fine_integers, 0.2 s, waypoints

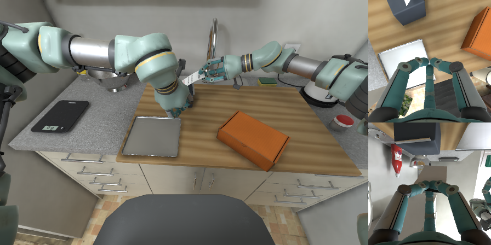R 660 -76 215, 26 88 -41, -80 43 42, 0, tips 0 -8 146, 6 3 146, -8 4 147. L 482 17 189, 42 -17 -89, 9 -97 23, 4, tips 0 10 146, 8 -5 147, -9 -5 146. Base. Head 0 47. Camera 107 1 524, 68 0 -73, 0 -100 0
65997,-7581,21499,-8542,19986,10859,0,0,-796,14649,575,276,14631,-789,421,14718,48200,1688,18926,28610,1981,6209,403,0,1000,14640,840,-536,14679,-882,-488,14643,0,0,0,-4,8185

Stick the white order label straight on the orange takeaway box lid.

65988,-7817,21505,-8532,19972,10872,0,0,-302,14373,-83,-34,14256,-30,-21,14268,48172,1521,18933,28603,1961,6250,435,0,1038,14685,783,-584,14654,-923,-483,14638,7,4,-1866,-30,8177
